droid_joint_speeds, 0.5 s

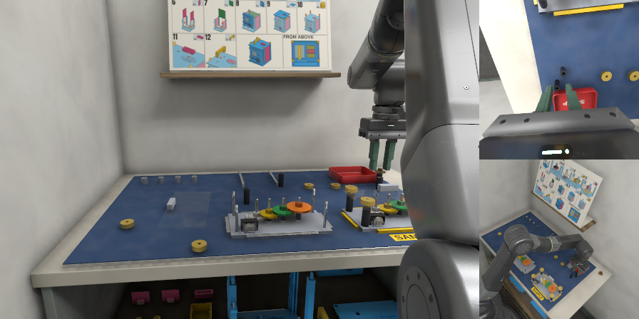R joints -5 42 66 1 72 -15, 640 -17 867, 0 1 -100, -34 94 1, 26. Torso joints 319. Base. Camera -165 143 1074, 94 25 -25, 26 -97 0

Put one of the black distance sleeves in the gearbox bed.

[0.01, 0.02, -0.03, 0.00, 0.00, -0.01, 0.76, 0.000, 0.000, 0.000, 0.000]
